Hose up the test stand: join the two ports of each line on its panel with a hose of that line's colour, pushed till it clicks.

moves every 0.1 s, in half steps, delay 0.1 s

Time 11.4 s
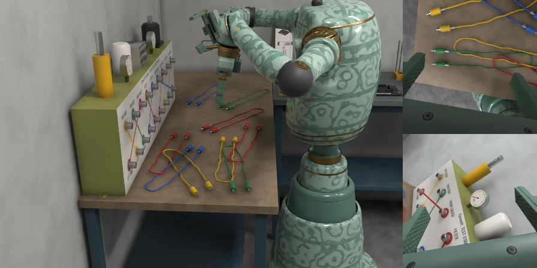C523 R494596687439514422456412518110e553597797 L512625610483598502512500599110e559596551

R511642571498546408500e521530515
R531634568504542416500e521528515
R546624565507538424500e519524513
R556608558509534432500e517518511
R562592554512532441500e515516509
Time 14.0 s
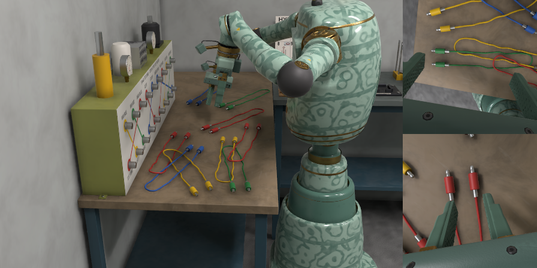C523 R506674722473591468425500566034e563621799 L512625610483598502512500599110e558596551

R494508502
hold
hold
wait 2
R498510496500502500500
R495522492500504500500
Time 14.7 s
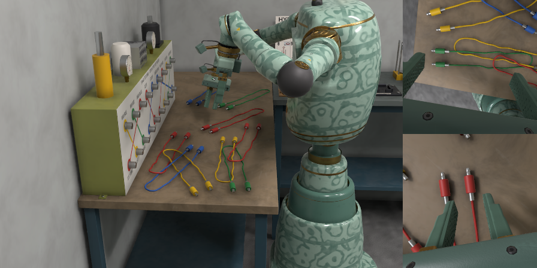C523 R505676722472591468425500566034e563623798 L512625610483598502512500599110e559596551

R489542485500506500500
R483558479500508500500
R483562481500508500500
R487556485
R493542489
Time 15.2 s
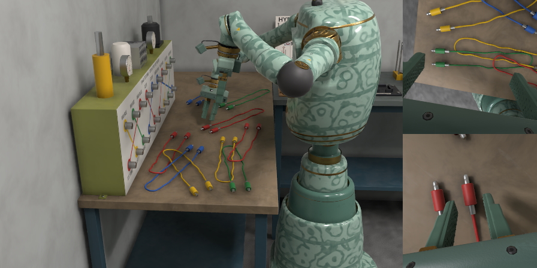C523 R502688718471591470428500570034e561630792 L512625610483598502512500599110e558596551

R496526494
R500514498
hold
hold
R500498500500502500466
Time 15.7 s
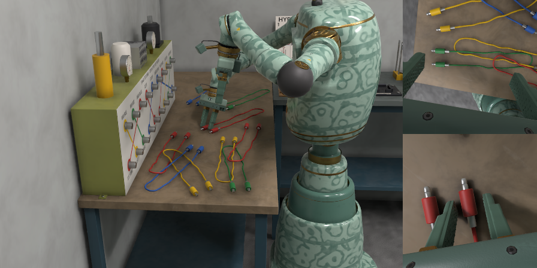C523 R500695716470591470429500570034e560633790 L512625610483598502512500599110e558596551

hold
hold
hold
hold
hold
R502488502
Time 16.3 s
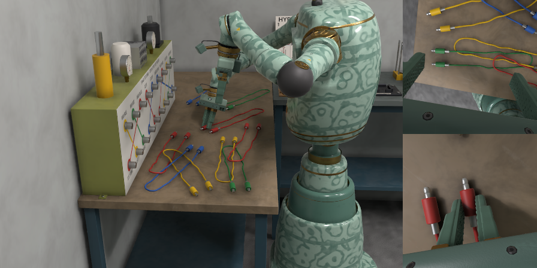C523 R500695716470591470429500571016e560634790 L512625610483598502512500599110e558596551

R506476504
R508456507
R509436511
R509424513500502500500
R507420517500506500500
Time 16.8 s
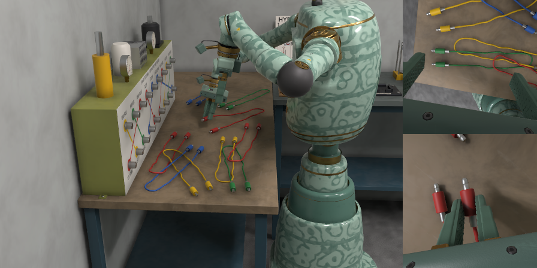C523 R502684718470590470430500571016e561629793 L512625610483598502512500599110e558596551

R496416524500516500500
R486414533500528498500
R475418540500538498500
R467422546500546500500
R463424548500548500500
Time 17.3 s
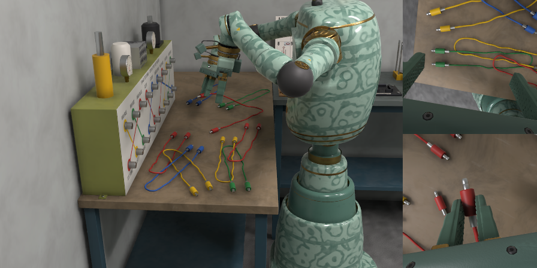C523 R498661727463590478449500586016e559617798 L512625610483598502512500599110e559596551

R463424548500550498500
R465424548502550498500
R465428546502548500500
R457442545500546500500
R449462543500542500500
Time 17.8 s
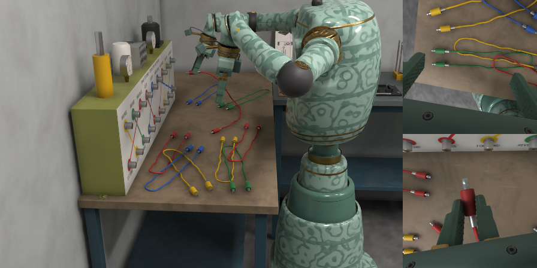C523 R488641740458591497494500600016e555603799 L512625610483598502512500599110e558596551

R448498529500528500500
R453526517500512502500
R465530508500504502500
R480522503
R492512499 L502498500
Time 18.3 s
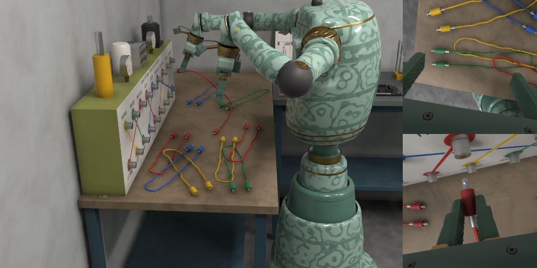C523 R476643746458591505512500599016e551602794 L512625610483598502512500599110e558596551

hold
hold
hold
R492500503502500502500
R483502507502500506500
R478502507499502508500
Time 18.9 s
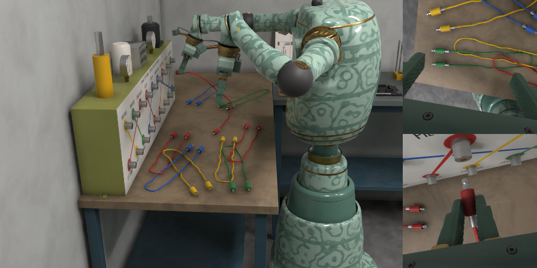C523 R475644747457590505512500599016e550603794 L512625610483598502512500599110e558596551

R478500507500502506500
R480498505
R482498503
R486498501
R488498501500500502500
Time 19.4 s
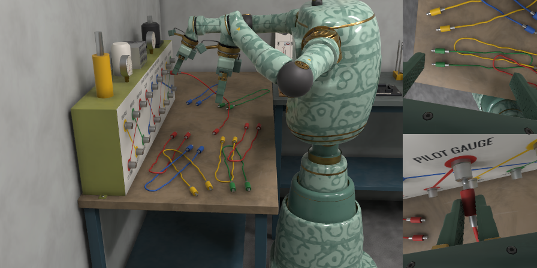C523 R469644748454589506513500599016e549604792 L512625610483598502512500599110e558596551

hold
hold
hold
hold
R488500501
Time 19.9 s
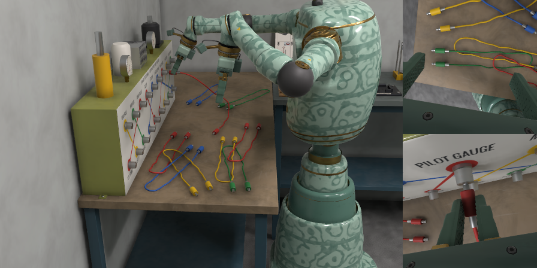C523 R468644748454589506513500599016e548604791 L512625610483598502512500599110e558596551

R480500503
R476500502
R472500504
R474500504
hold
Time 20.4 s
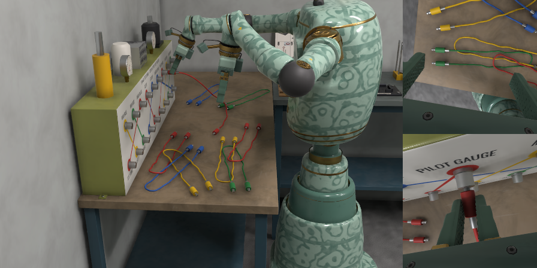C523 R467644748455589505513500599016e547604789 L513625610482598502512500599110e558596551

R486500503
R494500502
R500500500
R504500500
R506500498
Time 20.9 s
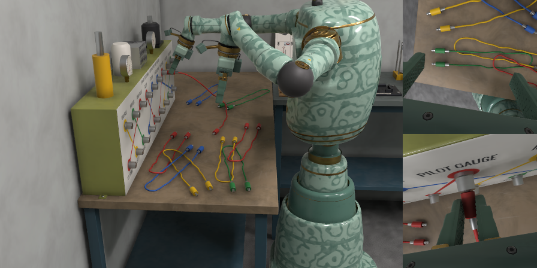C523 R466644749454589506513500599016e547605790 L512625610483598502512500599110e558596551

hold
hold
hold
R500498500
R496498500500500498500
R488498501500500498500
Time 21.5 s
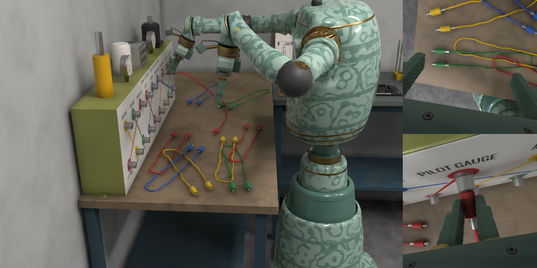C523 R466644749453588506513500599016e548605790 L512625610483598502512500599110e558596551

R482498503
R478498505
R474500504500500502500
hold
hold
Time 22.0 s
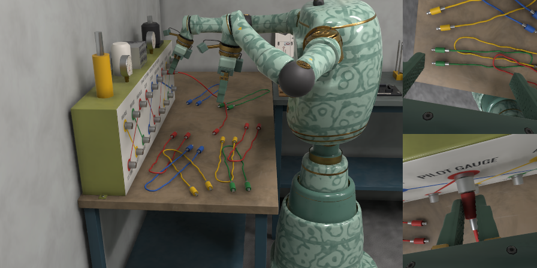C523 R465644749457590505512500599016e546604788 L513625610482598502512500599110e558596551

R484500503
R492500501
R500500500
R506498500
R506498498
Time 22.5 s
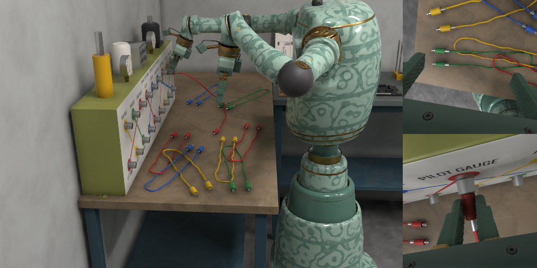C523 R465644749456589506513500599016e546604789 L512625610483598502512500599110e558596551

hold
hold
R506500498500500500518
hold
hold
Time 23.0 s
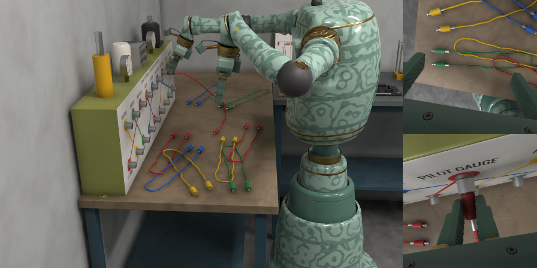C523 R465644749454589506513500599025e547605790 L512625610483598502512500599110e558596551

hold
R502494500
R508484499
R518466497
R526448498
